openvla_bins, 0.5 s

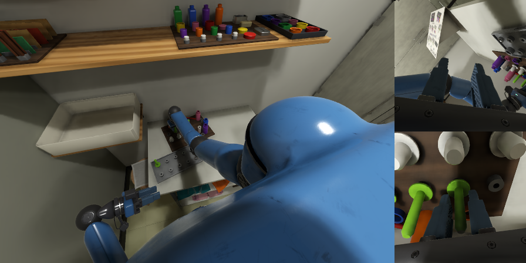R -171 -25 1009, -14 43 89, -83 44 -35, 26. L -182 267 573, 83 -12 55, -56 -22 80, 36. Base. Head -38 52. Camera 1638, 0 -61 -79

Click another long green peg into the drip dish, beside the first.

128 133 136 128 128 128 1 128 128 128 128 128 128 97 128 128 128 128 128
